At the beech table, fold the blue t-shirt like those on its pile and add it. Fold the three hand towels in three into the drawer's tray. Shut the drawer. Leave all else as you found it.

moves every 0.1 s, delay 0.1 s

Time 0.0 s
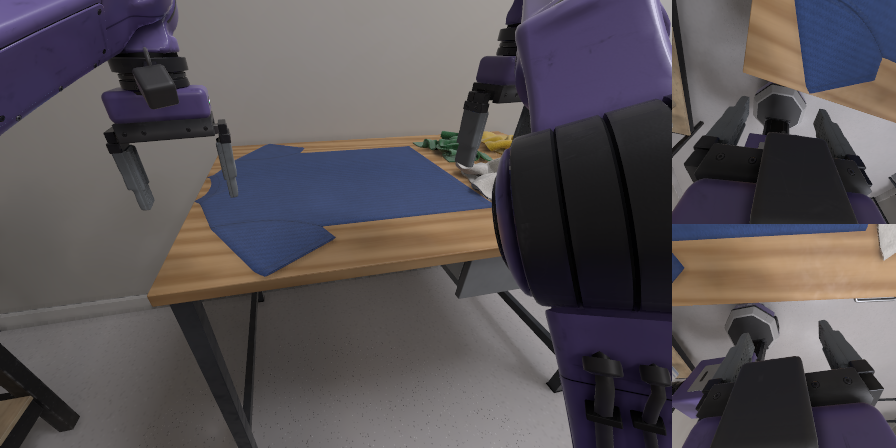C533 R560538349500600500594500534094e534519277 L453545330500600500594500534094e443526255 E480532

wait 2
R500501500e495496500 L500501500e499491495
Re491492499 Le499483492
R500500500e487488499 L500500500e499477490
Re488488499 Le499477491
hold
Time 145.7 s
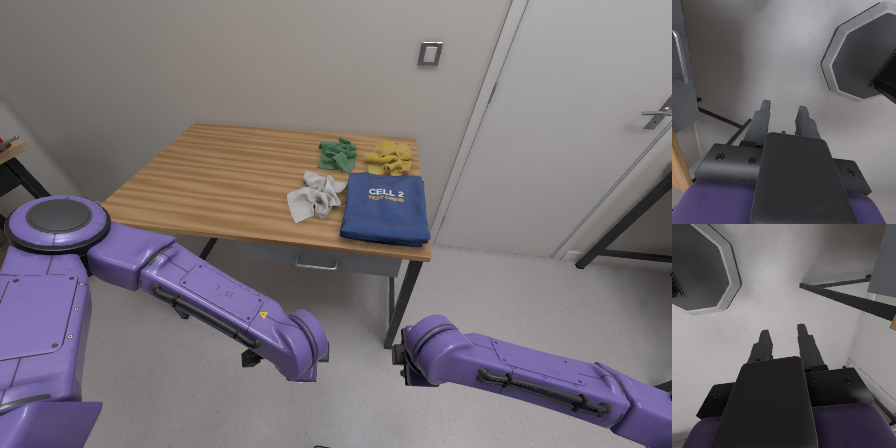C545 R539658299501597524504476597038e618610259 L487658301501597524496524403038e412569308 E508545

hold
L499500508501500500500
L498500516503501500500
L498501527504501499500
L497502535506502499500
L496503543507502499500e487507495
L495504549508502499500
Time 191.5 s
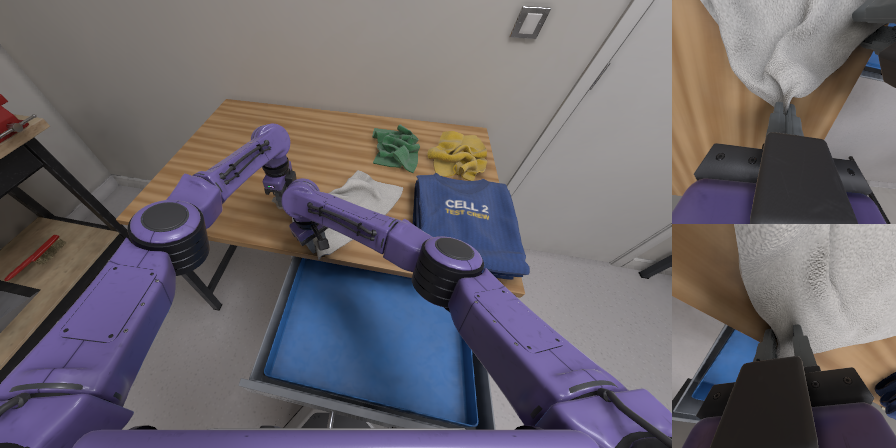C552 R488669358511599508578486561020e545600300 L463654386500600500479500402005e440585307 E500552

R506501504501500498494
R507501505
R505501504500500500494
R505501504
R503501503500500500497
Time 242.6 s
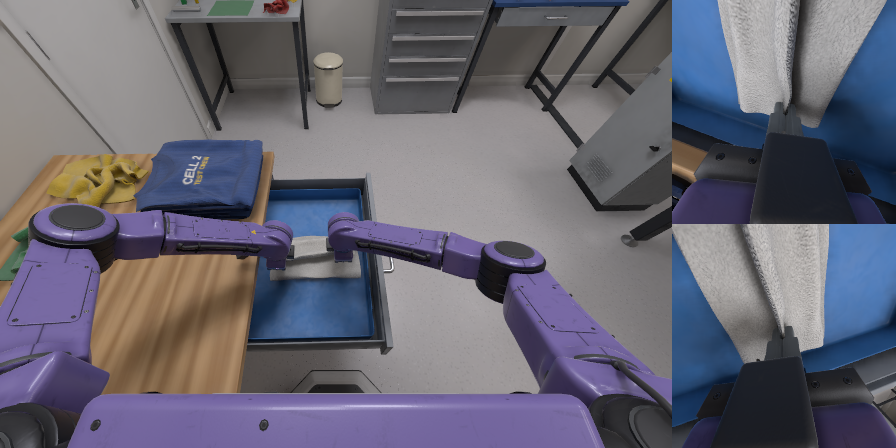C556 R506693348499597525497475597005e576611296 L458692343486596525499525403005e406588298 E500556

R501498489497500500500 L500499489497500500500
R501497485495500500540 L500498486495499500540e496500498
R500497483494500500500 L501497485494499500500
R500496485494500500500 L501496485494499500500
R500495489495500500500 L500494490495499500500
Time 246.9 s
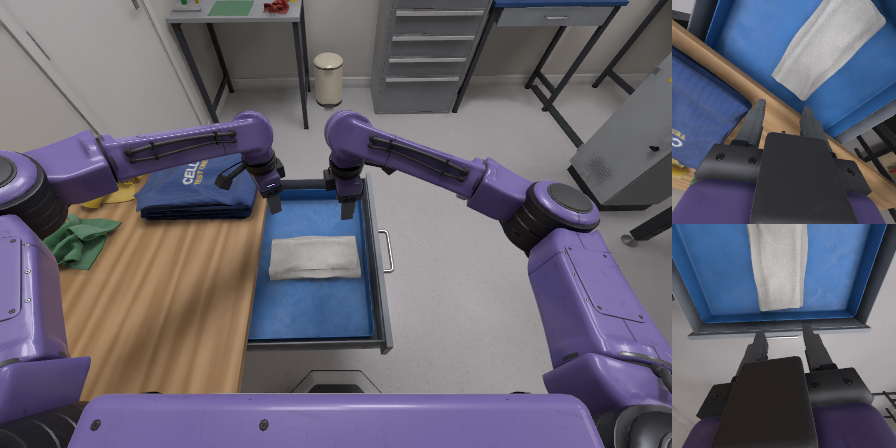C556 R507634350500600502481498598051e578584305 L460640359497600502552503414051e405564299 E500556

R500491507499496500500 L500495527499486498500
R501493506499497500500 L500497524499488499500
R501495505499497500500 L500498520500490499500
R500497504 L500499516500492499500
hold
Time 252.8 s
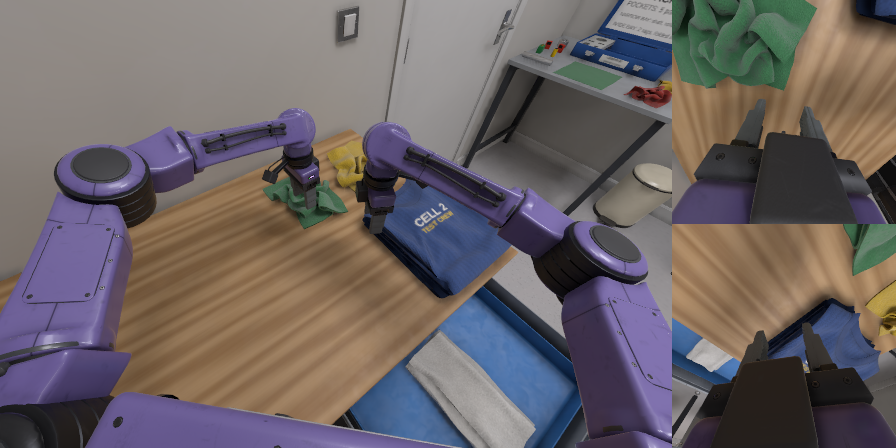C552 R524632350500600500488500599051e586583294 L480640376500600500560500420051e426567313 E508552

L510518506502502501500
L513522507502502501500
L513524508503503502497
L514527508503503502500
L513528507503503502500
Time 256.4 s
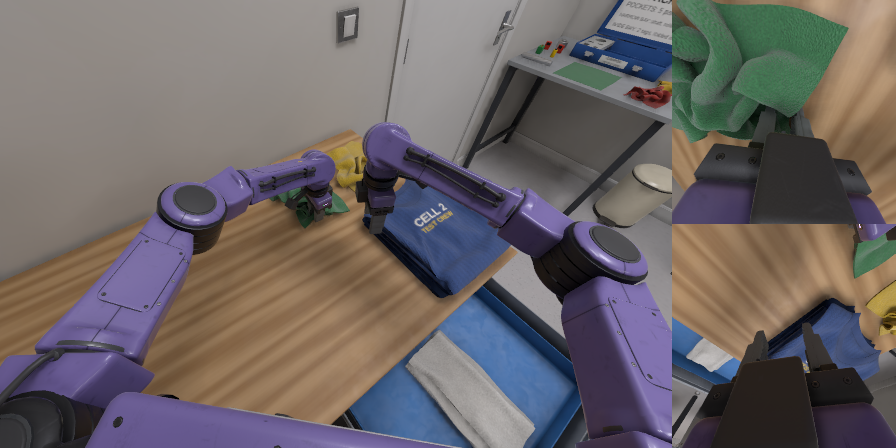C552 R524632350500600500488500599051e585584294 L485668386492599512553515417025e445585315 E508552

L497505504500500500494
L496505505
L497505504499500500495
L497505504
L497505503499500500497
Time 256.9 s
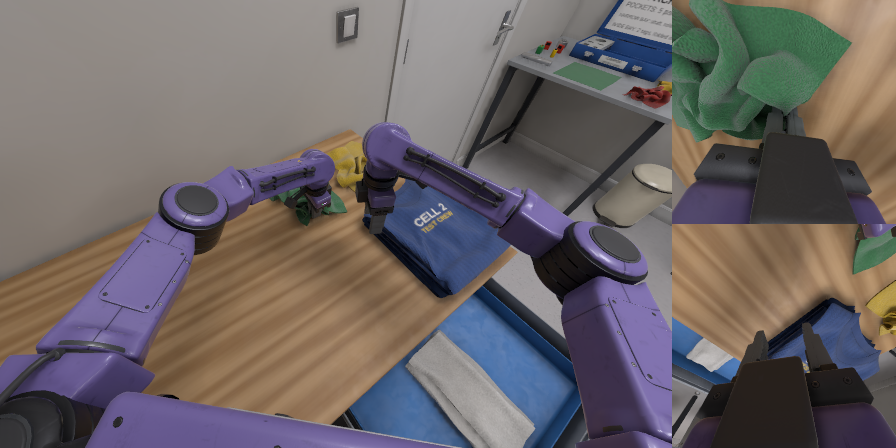C552 R524632350500600500488500599051e585584294 L484668388491599514553516417009e446585315 E508552

L497505503
L498505503
hold
L498505502
hold
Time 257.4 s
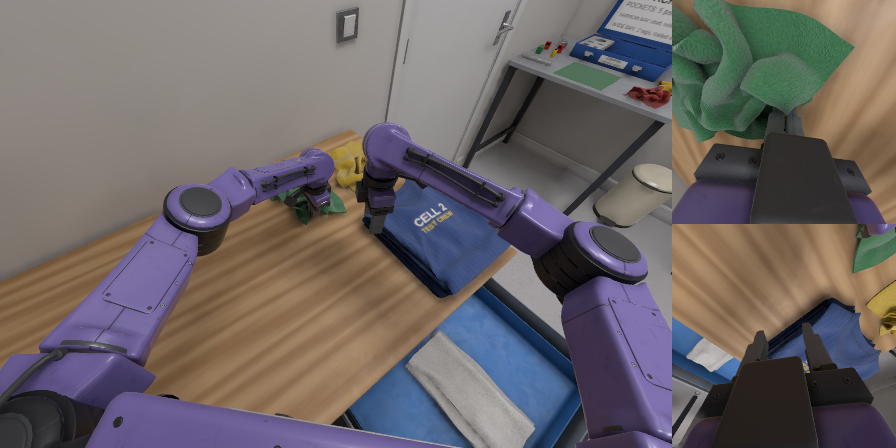C552 R524632350500600500488500599051e585584294 L484668389491599513553516417007e447586315 E508552

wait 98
L499502499
L500499498499500499500
L500495495498500498500
L500491493
L500486490497500498500
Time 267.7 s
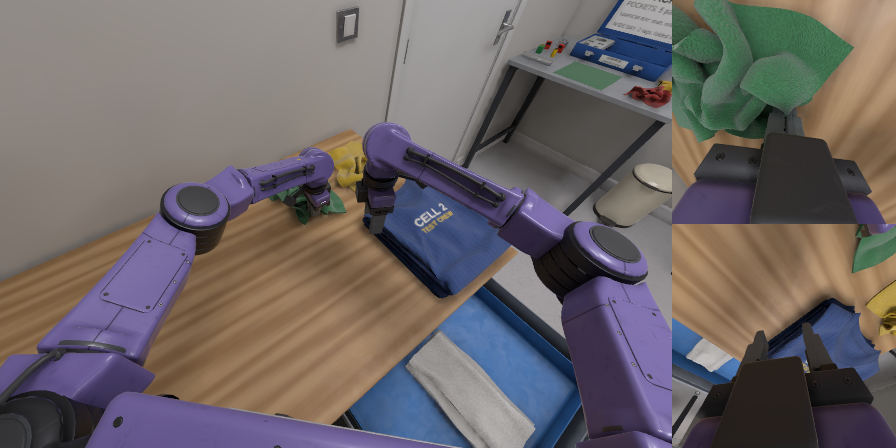C552 R524632350500600500488500599051e585583294 L484667388492599513553515417007e446585315 E508552

L498483487497500498500
L497480484496500498500e478485501
L494479482496500498500e473485500
L492479480496500497500
L489480478496500498500
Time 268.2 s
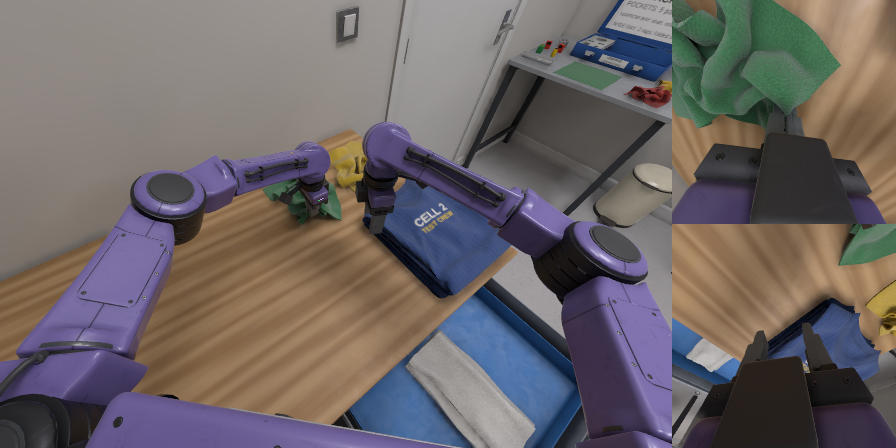C552 R524632350500600500488500599051e585583294 L483661383494599509554511416007e438579315 E508552

L486480476496500498500
L481480472496500498500
L476480469496500498500
L472481466497500498500
L468483464497500498500e453486483
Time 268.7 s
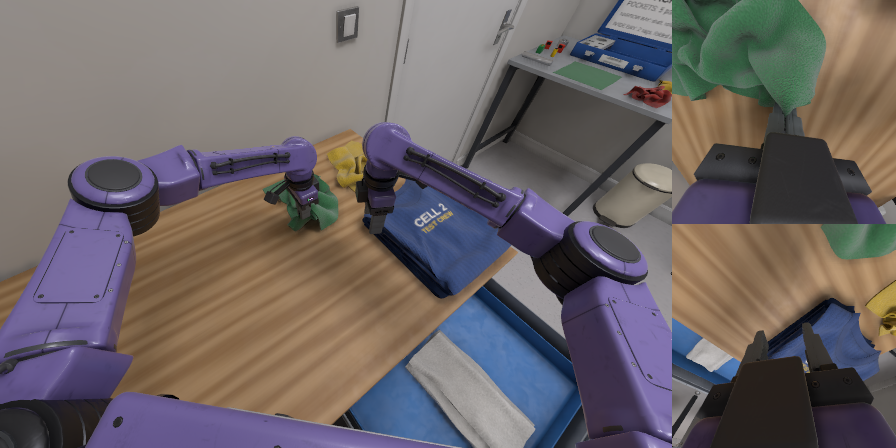C552 R524632350500600500488500599051e585583294 L477653373497600505554505416007e424571313 E508552

L467486463497500498500
L467490464496500498500
L468494466497501499500
L469498468497502499500
L470502468498504500500
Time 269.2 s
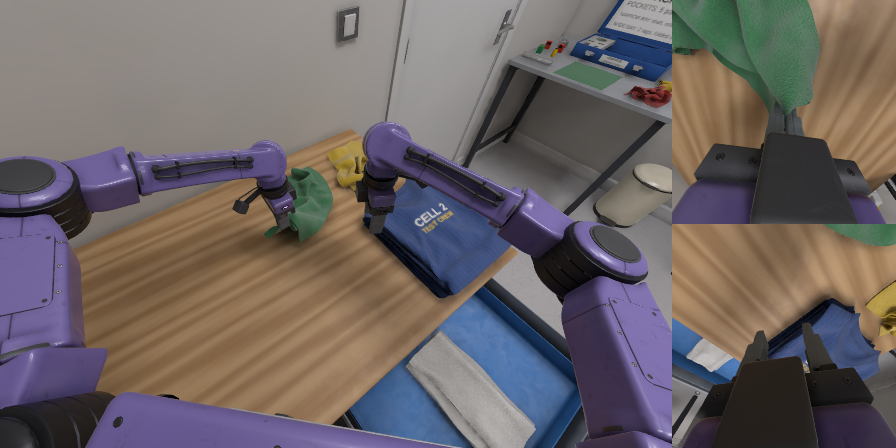C552 R524632350500600500488500599051e586583294 L465647359500600501554501416007e405565305 E508552

L470505469499504500500e465505475
L470508469499505500500
L471510472499504500500
L474512474499504500500
L477512478500504500500
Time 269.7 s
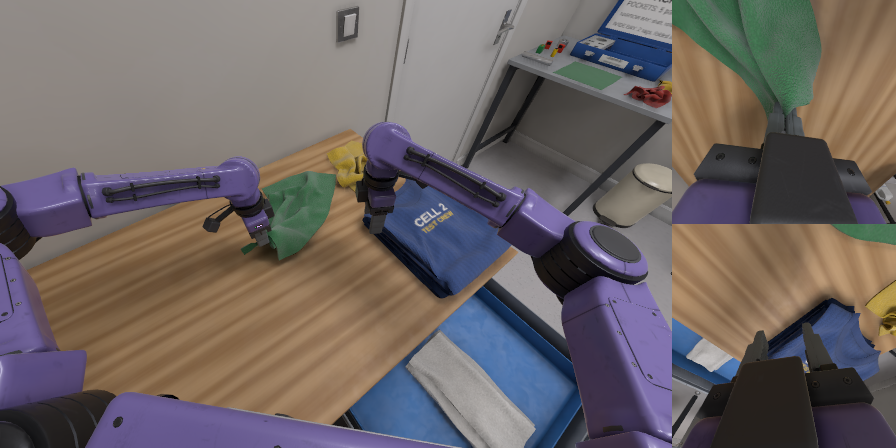C552 R524632350500600500488500599051e586583294 L452649347500600500549500413007e392567296 E508552

L481512480
L484510484500503501500
L487509487499502501500
L491506492
hold
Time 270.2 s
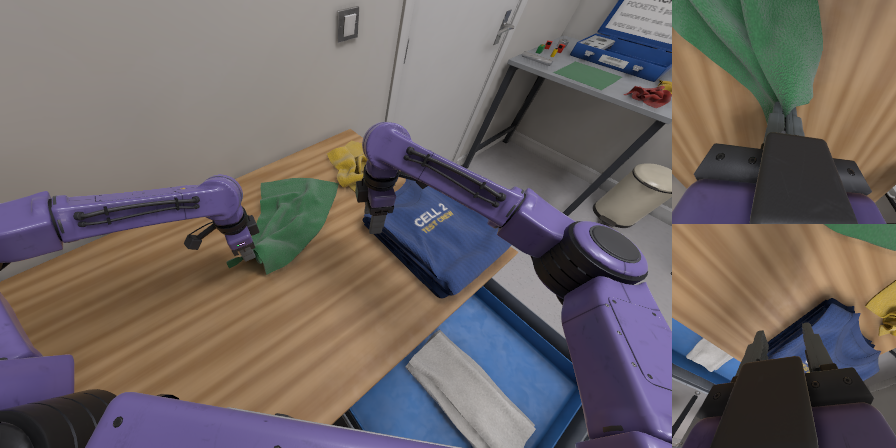C552 R524632350500600500488500599051e586583294 L445654339500600501545501411007e385569288 E508552

hold
hold
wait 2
L498506501
L496512502
L495517502
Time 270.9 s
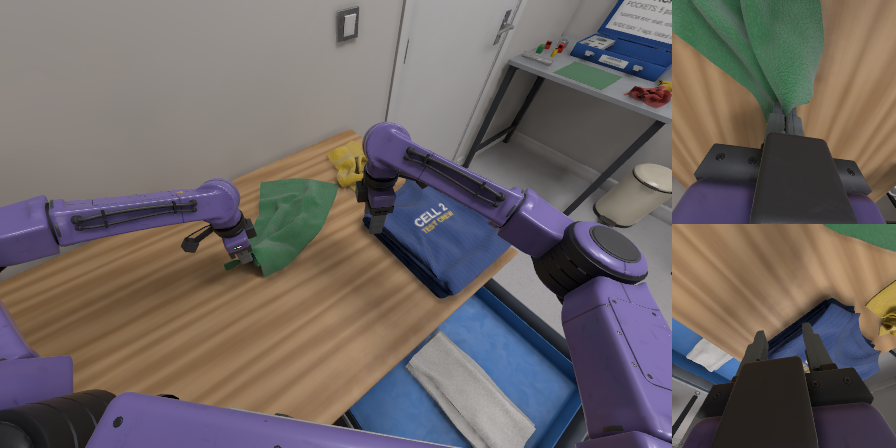C552 R524632350500600500488500599051e586583294 L443655339500600500545500411007e384570288 E508552

L495516503
L496514502
L496512502
L497509501
L498506501500500500510
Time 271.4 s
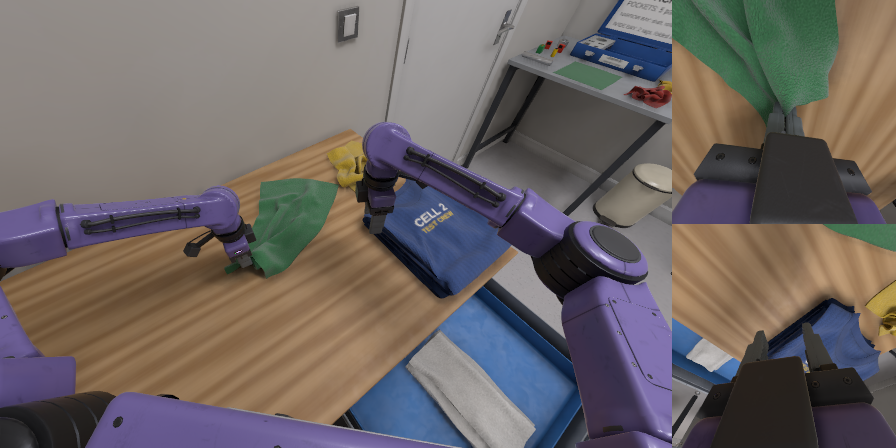C552 R524632350500600500488500599051e586583294 L441662339500600500545500411007e385571289 E508552

L500503500
L500500499500500500517
L501498498
L501497498501500500516
L502496497
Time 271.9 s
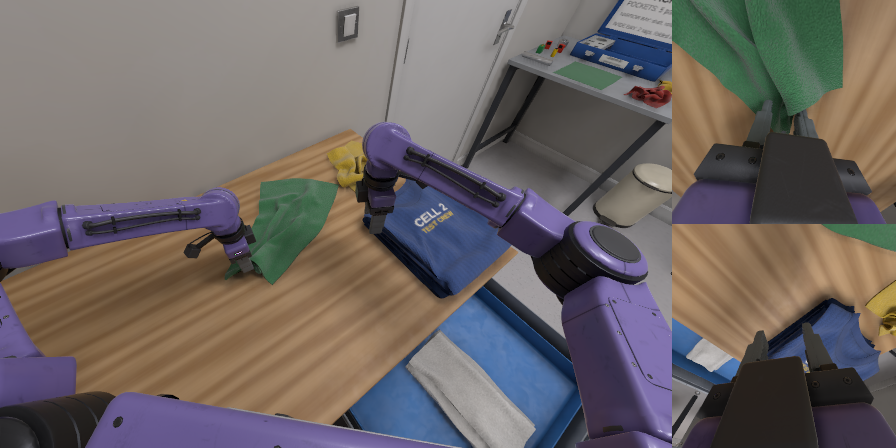C552 R524632350500600500488500599051e586583294 L441662339500600500545500411048e385572289 E508552

L502495497
L502493497
L501490496
L499486495e494500492
L498483493
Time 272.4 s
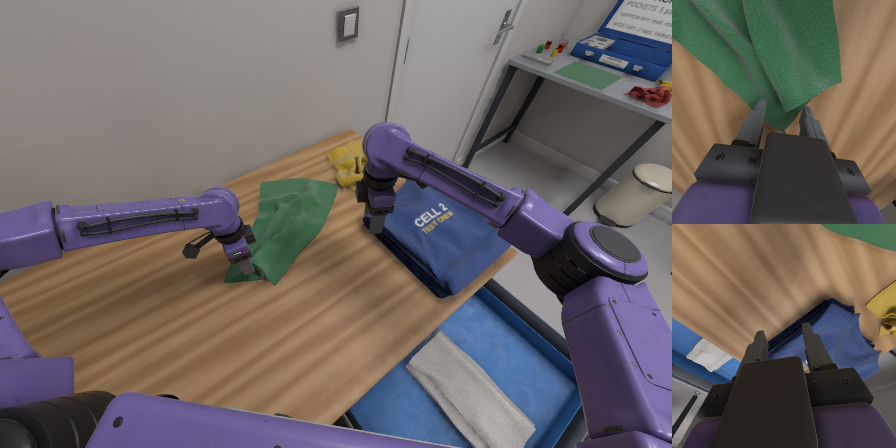C552 R524632350500600500488500599051e586583294 L442660338500600501545501411050e384571288 E508552

L496479491
L494475490
L493471488
L492468488
L491466486499500500500
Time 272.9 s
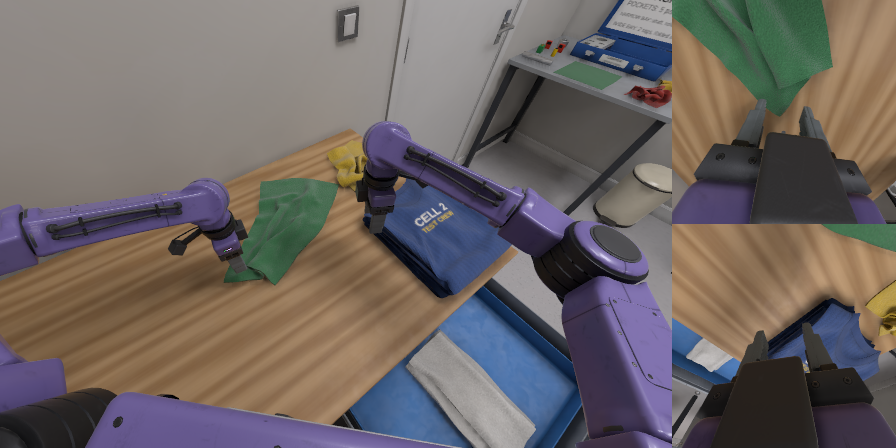C552 R524632350500600500488500599051e586583294 L440650334500600501545501411050e380570282 E508552

L491466487
L493474490
hold
hold
hold
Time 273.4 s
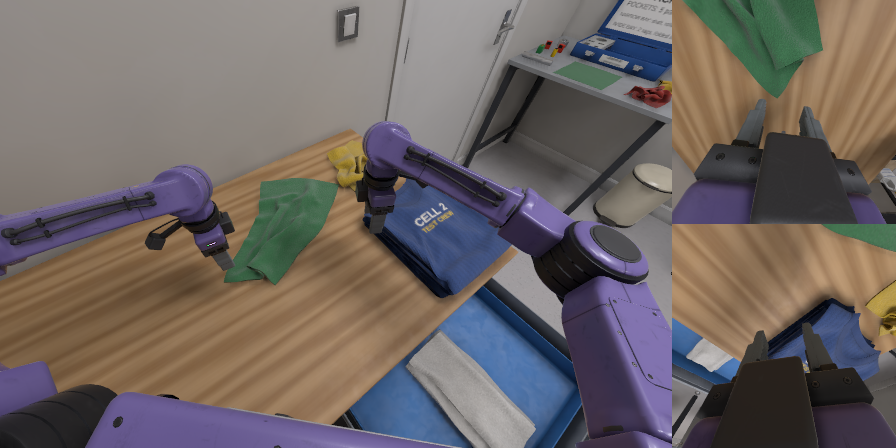C552 R524632350500600500488500599051e586583294 L437639331500600500545500411050e376569275 E508552

hold
B499500504
B496500514
B492500531
R498499499 B489499550
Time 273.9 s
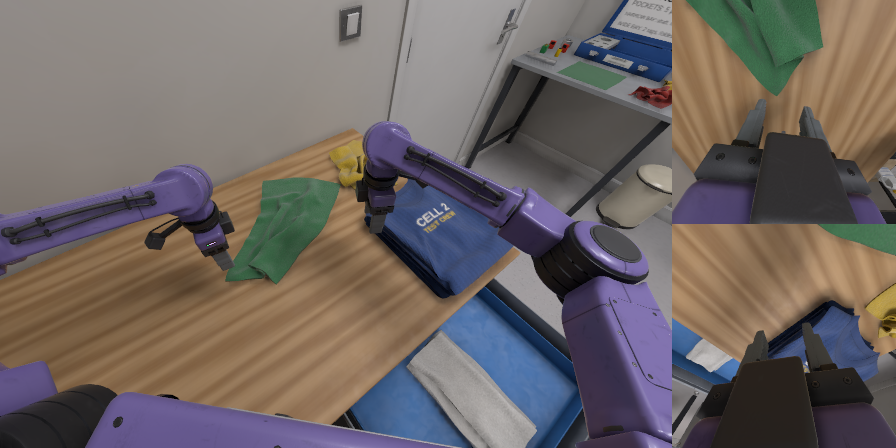C552 R524632350500600500488500599051e585583293 L437639330500600500545500411050e376569274 E508552

L498499498 B486499566
L497500498 B483499576
B481498582
R500500499 B480498586
L500499498 B481498584
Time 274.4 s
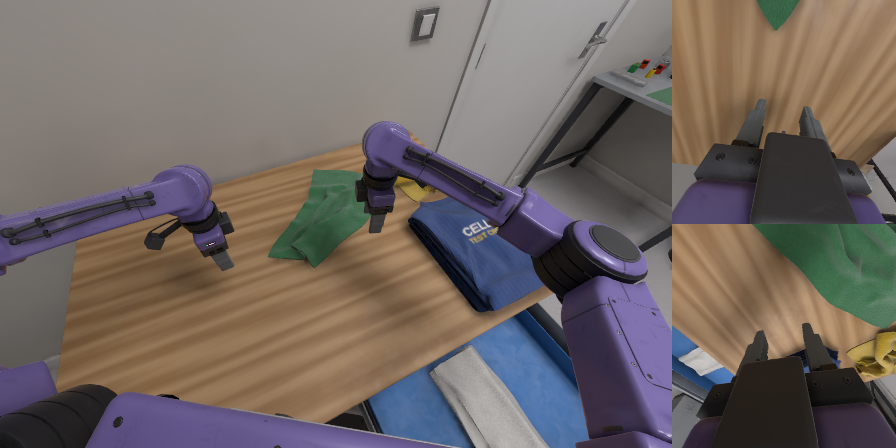C552 R523632350500600500488500599051e588583292 L437640330500600500545500411050e378569279 E508552

B482498576
B485499565
L501500501 B488499549
R502500501 B492499532
R503500501 L503500502
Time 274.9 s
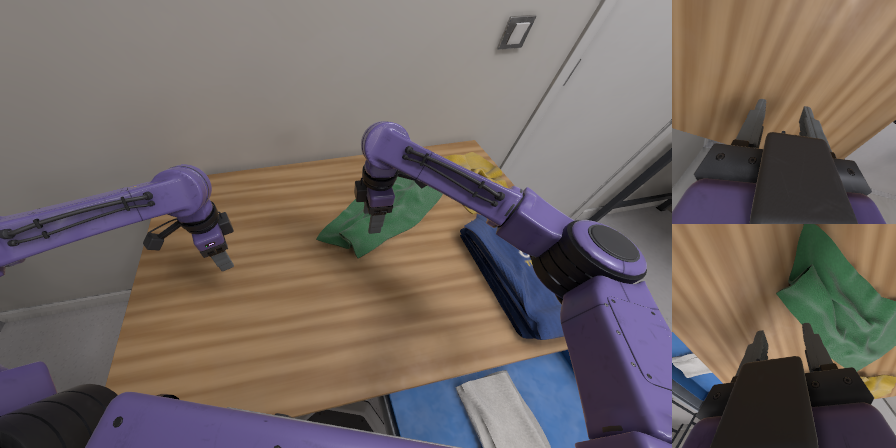C552 R523632350500600500488500599051e587583294 L437639330500600500545500411050e377569276 E508552

R504500501 L503500502
hold
hold
hold
hold
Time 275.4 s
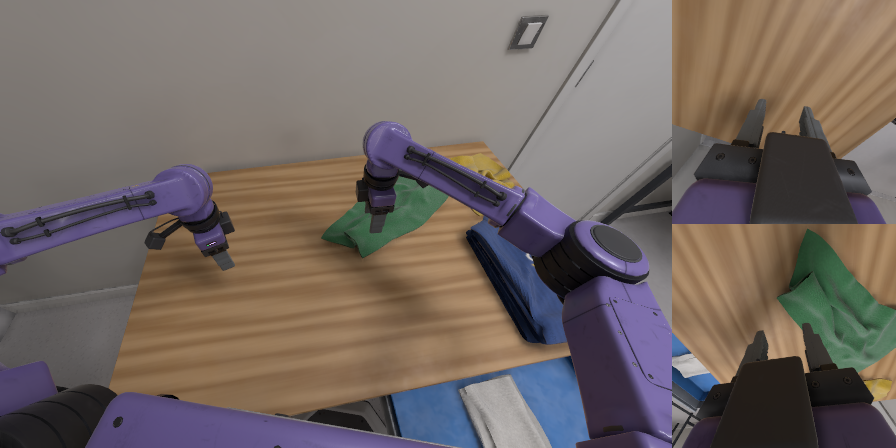C552 R524632350500600500488500599051e585583294 L437639330500600500545500411050e376569275 E508552

hold
hold
R500503500500503500500
R500505500500506500500
R500508500501510500500
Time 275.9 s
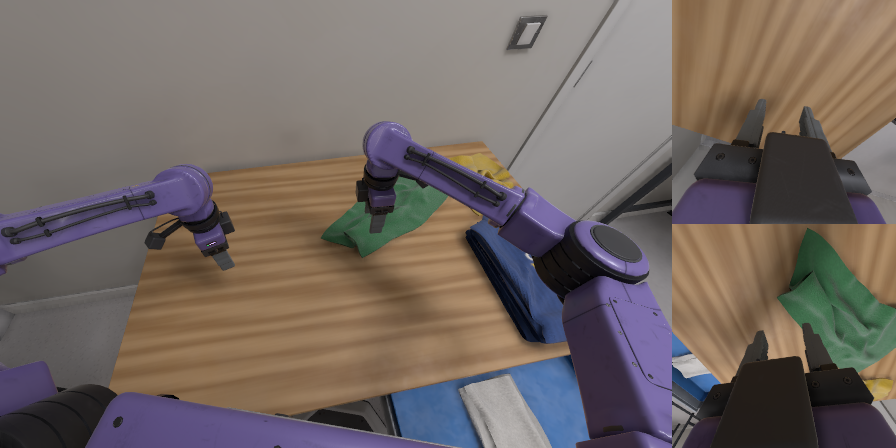C552 R524632350500600500489500599051e586583294 L437639330500600500545500411050e376569275 E508552

R500511501501513499500
R500514501501517499500
R500517501501520499500e498506500
R500519501502522500500
R500520501502523500500
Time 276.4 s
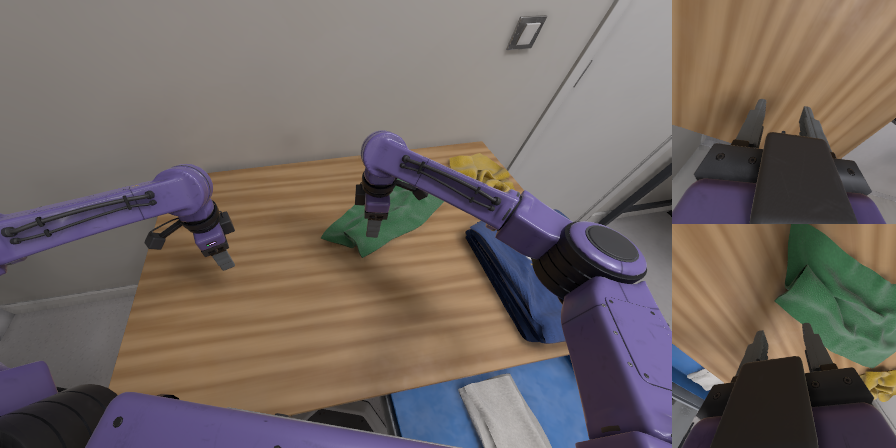C552 R524637351501600501511499599051e585584294 L437639330500600500545500411050e376569275 E508552

R500520501502523499500
R500520501502524499500
R500520501502524499500e496506501
R500520501502524500500e498507500
R500520501501524500500e495508501
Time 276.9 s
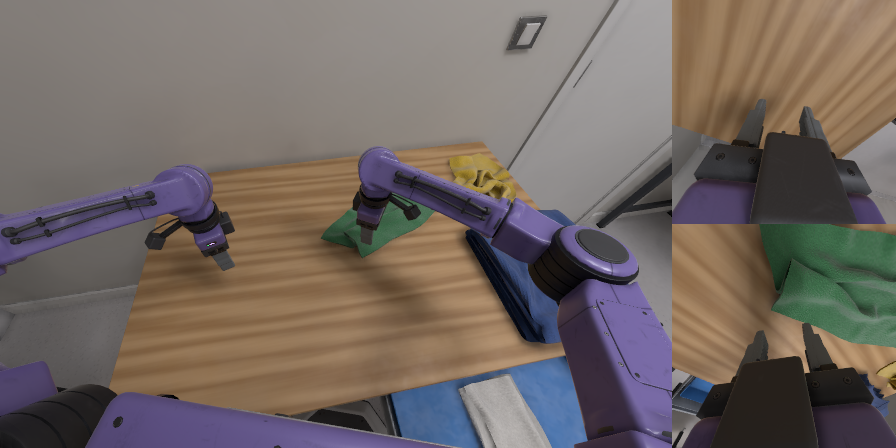C552 R524645351503600503542496590051e585586294 L437640330500600500545500411050e376569275 E508552

R500520501501524500500e495506501
R500520501501524499500e494505501
R500520501502523499500e494507501
R500520501502523499500
R500519502502522499500
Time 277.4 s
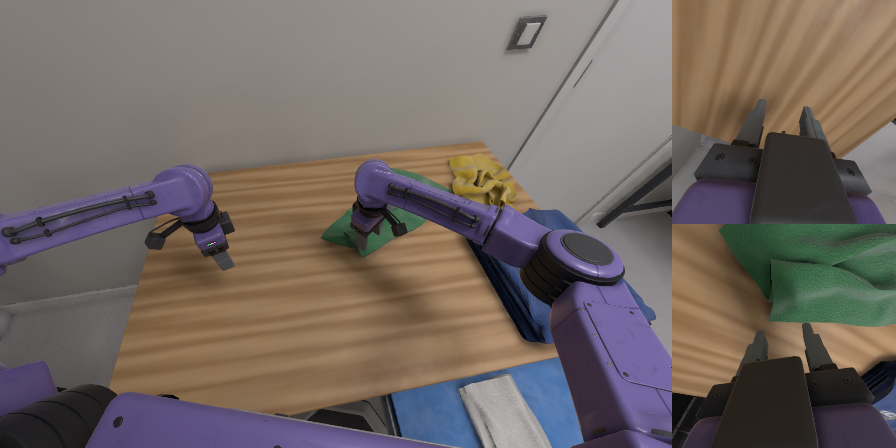C552 R524653352505600504570494571051e583588294 L437639330500600500545500411050e376569275 E508552

R500517501502521500500
R500515501501518499500
R500512501501515500500
R500510500501511500500
R500506500501507500500
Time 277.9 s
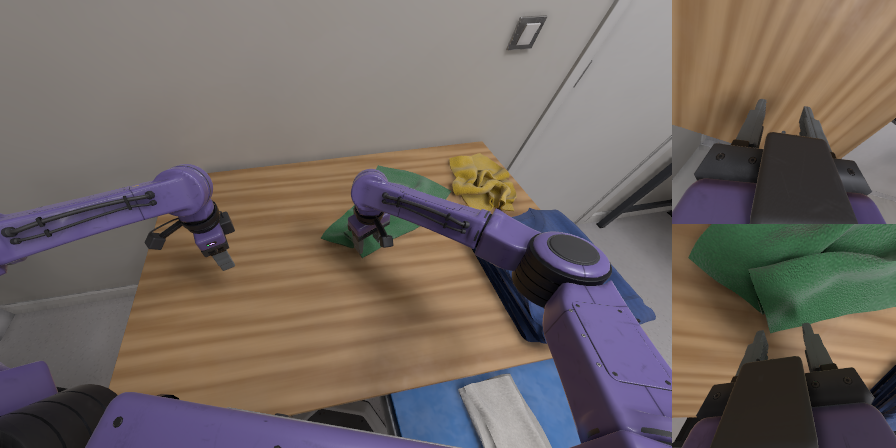C552 R524660352507600504586492550051e581590294 L437640330500600500545500411050e376569275 E508552

hold
hold
R500500500
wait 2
R500503500500499500500
R500506500
R499510500500498500500e497509499
